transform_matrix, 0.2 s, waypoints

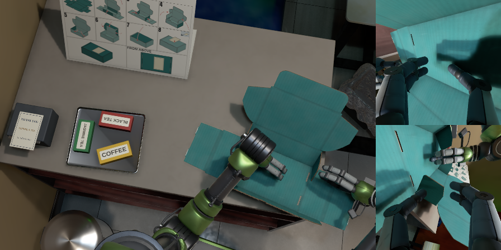R 498 -177 81, 19 94 -26, -1 27 96, 45, tips 0 -32 145, 12 30 147, -12 30 146. L 472 -29 34, -5 -61 -79, 25 76 -60, 38, tips 0 28 145, 12 -28 146, -12 -28 146. Base. Camera 134 137 1365, 28 9 -96, 33 -94 0
right matrix: -0.981 -0.009 0.194 0.498 0.184 0.271 0.945 -0.177 -0.061 0.962 -0.264 0.081; gripper: 0.045; thumb: 0.000 -0.032 0.145; index: 0.012 0.030 0.147; middle: -0.012 0.030 0.146
left matrix: -0.968 0.245 -0.049 0.472 0.224 0.761 -0.608 -0.029 -0.112 -0.600 -0.792 0.034; gripper: 0.038; thumb: 0.000 0.028 0.145; index: 0.012 -0.028 0.146; middle: -0.012 -0.028 0.146
base: 0.000 0.000 0.000

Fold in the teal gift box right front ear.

right matrix: -0.955 -0.120 0.272 0.459 0.213 0.361 0.908 -0.211 -0.208 0.925 -0.319 0.074; gripper: 0.048; thumb: 0.000 -0.034 0.145; index: 0.012 0.032 0.147; middle: -0.012 0.032 0.146
left matrix: -0.969 0.240 -0.055 0.471 0.222 0.756 -0.615 -0.030 -0.106 -0.608 -0.787 0.021; gripper: 0.069; thumb: 0.000 0.059 0.146
